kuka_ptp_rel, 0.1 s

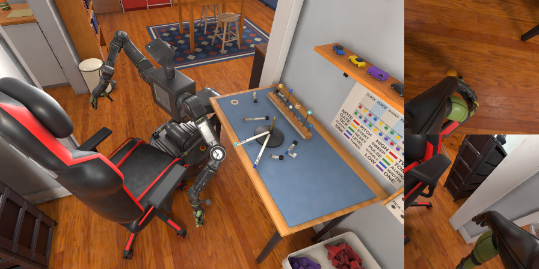R joints -1 120 8 136 83 -50 61, 380 -290 667, 0 0 -100, 100 0 0, 96, tips 15 -12 123, 21 106 124, 4 106 125, -13 107 122, -28 104 102. L joints 1 55 -37 68 35 -45 -141, 327 584 192, 66 44 -61, 66 5 75, 2, tips 15 -41 123, 23 -58 125, 5 -58 124, -10 -43 56, -22 -42 51. Torso joints 18. Base. Camera 648 992 1604, -45 -50 -74, -74 67 -1

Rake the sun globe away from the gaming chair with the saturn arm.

L: PTP_REL {A1 0.08, A2 0.01, A3 -0.03, A4 0.34, A5 0.29, A6 -0.87, A7 0.26}
L: GRIP(0.0)
